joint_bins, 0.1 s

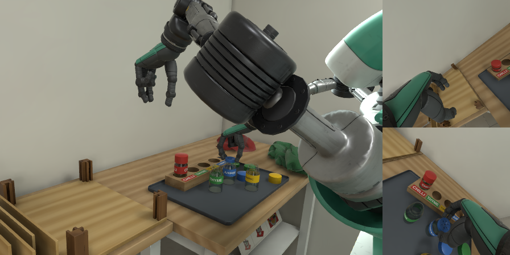R joints 132 50 -124 121 -113 61 -103, 505 -147 102, -1 0 -100, 100 1 -1, 35, tips 15 22 124, 23 71 125, 7 72 125, -10 41 59, -22 40 53. L joints 152 53 -113 102 98 -79 45, 514 216 338, 0 1 -100, -100 1 1, 52, tips 15 -13 125, 24 -80 125, 6 -80 125, -10 -41 66, -21 -39 59. Torso joints 227. Base. Camera 6 745 449, 59 -77 -24, -79 -62 5

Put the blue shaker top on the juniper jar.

130 128 130 127 132 129 125 106 128 126 128 128 128 128 128 128 128 128 128 128 128 128 128 128 128 128 128 128 128 128 138 128 128 128 128 128 128 128 128 128 128 128 128 128 128 128 128 128 128 128
